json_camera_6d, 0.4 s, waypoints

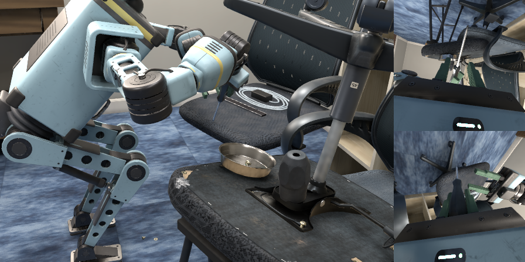R 89 -127 1344, -3 44 90, -72 -63 29, 26. L 50 -123 1425, 29 82 -50, 94 -14 31, 40. Camera 1227, 1 -90 -44
{"right": {"position": [0.089, -0.127, 1.344], "rotation": [-0.696, 0.636, -0.333, -0.718, -0.632, 0.292], "gripper": 0.026}, "left": {"position": [0.050, -0.123, 1.425], "rotation": [-0.179, 0.562, 0.808, 0.941, -0.141, 0.307], "gripper": 0.040}}

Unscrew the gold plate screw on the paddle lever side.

{"right": {"position": [0.089, -0.127, 1.343], "rotation": [-0.696, 0.636, -0.333, -0.717, -0.633, 0.292], "gripper": 0.000}, "left": {"position": [0.068, -0.074, 1.396], "rotation": [-0.179, 0.563, 0.807, 0.942, -0.140, 0.306], "gripper": 0.040}}
